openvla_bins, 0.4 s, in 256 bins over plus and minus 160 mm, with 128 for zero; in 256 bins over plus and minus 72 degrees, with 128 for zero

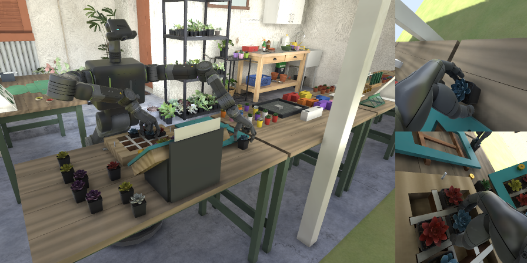R -251 13 1319, -3 91 41, 99 8 -11, 51, tips 14 14 124, 23 80 125, 6 80 125, -10 43 56, -22 42 51. L 240 39 1321, -3 91 41, -100 -5 3, 63, tips 15 -8 124, 24 -86 125, 7 -86 125, -10 -40 66, -21 -39 60. Base. Camera 627, 3 -91 -41

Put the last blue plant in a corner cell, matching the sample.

128 129 128 128 129 128 133 128 117 129 129 133 129 128 134 129 128 128 128 128 128 128 128 128 128 128 128 128 142 128 124 128 128 132 128 128 132 128 128 128 128 128 128 128 128 128 128
